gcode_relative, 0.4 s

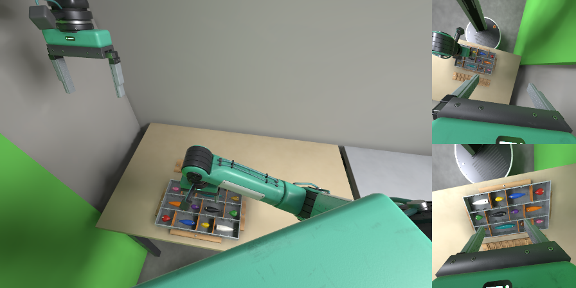R 413 -73 1017, 0 -1 -100, 47 88 0, 88. L 585 115 1379, -25 14 -96, 41 91 3, 110. Base. Head -19 50. Camera 130 -26 1648, 60 -21 -77, -32 -95 0

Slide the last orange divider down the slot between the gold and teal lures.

T1 G91 G1 X-3.2 Y7.6 Z7.0 A-0.2 B0.1 C0.0 S104.7
T2 G91 G1 X-1.0 Y0.6 Z0.4
